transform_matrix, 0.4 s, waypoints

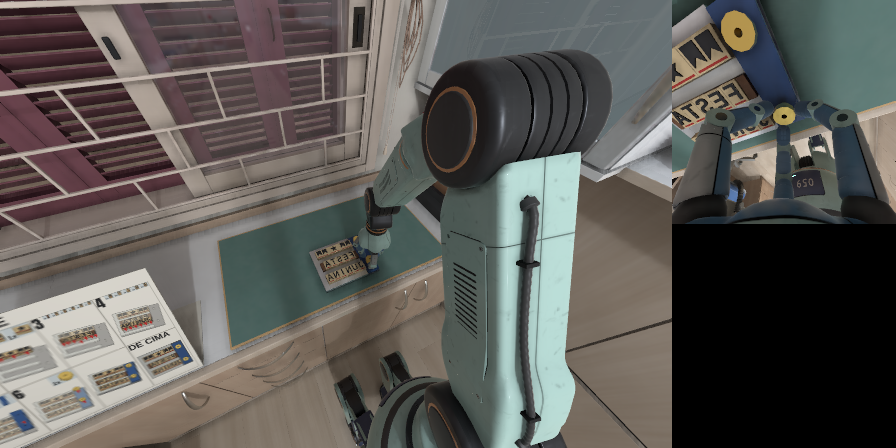R 372 -83 61, 0 0 -100, -80 -59 0, 29, tips 0 -23 146, 19 11 147, -20 11 147. Base. Camera 49 179 685, 60 -26 -75, -40 -92 0
matrix: 0.595 -0.804 -0.001 0.372 -0.804 -0.595 0.000 -0.083 0.000 0.001 -1.000 0.061; gripper: 0.029; thumb: 0.000 -0.023 0.146; index: 0.019 0.011 0.147; middle: -0.020 0.011 0.147
base: 0.000 0.000 0.000

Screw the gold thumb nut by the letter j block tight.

matrix: 1.000 0.007 0.001 0.372 0.007 -1.000 -0.002 -0.083 0.001 0.002 -1.000 0.061; gripper: 0.035; thumb: 0.000 -0.025 0.146; index: 0.023 0.013 0.146; middle: -0.023 0.013 0.146
